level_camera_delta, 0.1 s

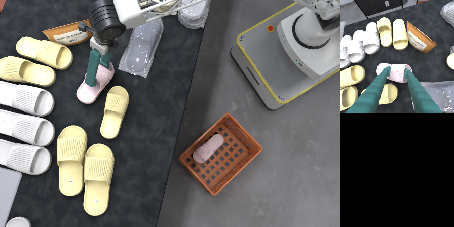R -294 1231 415, -28 96 -6, 48 20 85, 68. Camera 2092, 0 98 19, 100 0 0

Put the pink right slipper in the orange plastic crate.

R500454500500500499491
